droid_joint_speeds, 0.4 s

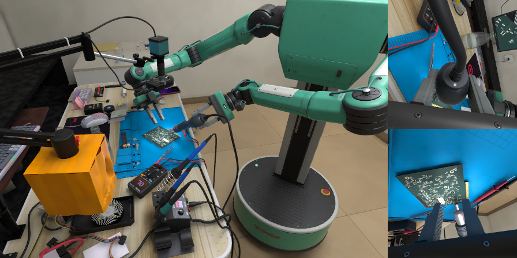R joints -5 59 10 90 97 -90 -85, 462 -526 65, 11 60 -79, -99 17 0, 30. L joints 75 -10 -107 96 6 -66 -26, 481 -311 145, 68 -60 -43, -4 -61 79, 44. Torso joints 615. Camera 1113 81 626, -69 -45 -57, -54 84 0

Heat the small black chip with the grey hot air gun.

[0.05, -0.13, -0.17, 0.06, -0.12, 0.12, 0.07, 0.75, 0.00, -0.01, 0.00, -0.02, 0.00, 0.01, 0.00, 0.69, 0.000]
